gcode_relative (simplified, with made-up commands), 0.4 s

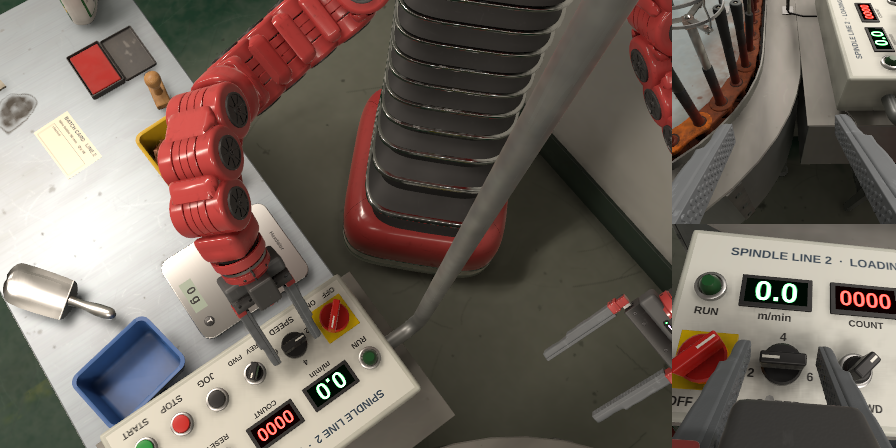R 687 -219 265, 47 46 -76, 70 -71 0, 52. L 684 142 327, 57 -61 -56, -68 -73 10, 80. Camera 830 -138 1169, -33 -5 -94, -17 99 0

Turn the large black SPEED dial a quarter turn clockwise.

T1 G91 G1 X0.0 Y0.0 Z0.0 A0.0 B0.0 C0.0 S14.5
